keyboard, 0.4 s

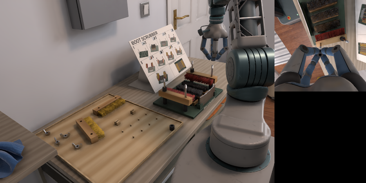R 334 396 1036, 0 100 -1, 20 1 98, 13, tips 0 -17 157, 17 0 157, 0 15 157, -16 0 156. Base. Camera 584, -4 47 88, 100 8 0

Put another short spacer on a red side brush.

> d1 f15 x13
